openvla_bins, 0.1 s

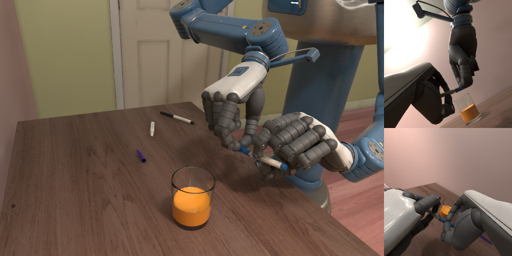R 93 48 575, -4 99 11, -73 5 -69, 0, tips 26 53 155, 26 77 157, 9 64 88, -14 61 79, -31 60 72. L 120 64 526, -90 41 -17, 25 79 56, 0, tips 24 -52 153, 26 -78 156, 9 -63 89, -14 -60 80, -31 -59 73. Camera 394, 6 -89 -44

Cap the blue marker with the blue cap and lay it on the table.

130 129 127 122 134 125 0 128 128 128 128 128 128 128 128 128 128 128 128 128 128 128 128 128 128 128 128 128 0 128 128 128 128 128 128 128 128 128 128 128 128 128 128 128
